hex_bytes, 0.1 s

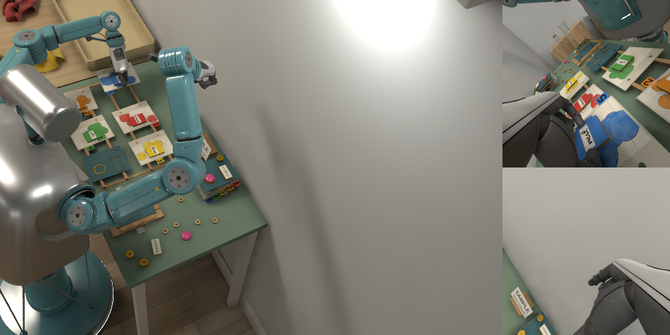R 3 1198 1063, 0 100 0, 71 0 71, 72, tips 15 -12 123, 16 106 124, 6 44 74. L -286 1590 1429, 0 100 0, -46 0 89, 23, tips 16 -20 107, 17 -73 107, 6 -45 63. Base. Camera 1665, 10 82 56, 99 -12 0

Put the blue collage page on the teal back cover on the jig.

8008008008008008004178008008008008008008008008008007FE7C1800800800EAA800800800800800800800800800800800800
